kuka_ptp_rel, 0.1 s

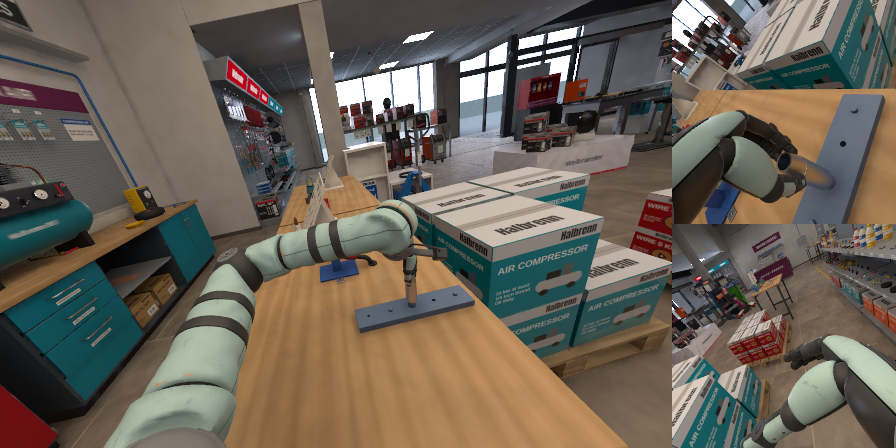R joints 21 105 59 144 -127 108 -62, 385 -243 340, 73 58 -36, 57 -81 -14, 81, tips 13 -10 103, 18 89 104, 3 90 105. L joints 83 80 -52 111 96 -108 109, 579 306 100, 0 0 -100, -91 -42 0, 17, tips 13 -24 104, 20 -55 105, 5 -54 105. Torso joints 142. Base. Head 47 12. Camera 203 68 437, 59 72 -37, 71 -68 -19

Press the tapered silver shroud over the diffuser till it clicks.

L: PTP_REL {A1 0.91, A2 0.08, A3 0.10, A4 -0.31, A5 1.09, A6 -0.84, A7 0.00}
L: GRIP(2.6)
L: SET_thumb({thumb_x -0.2, thumb_y -2.2, thumb_z -1.2})
L: SET_index({index_x -0.9, index_y 1.4, index_z -1.0})
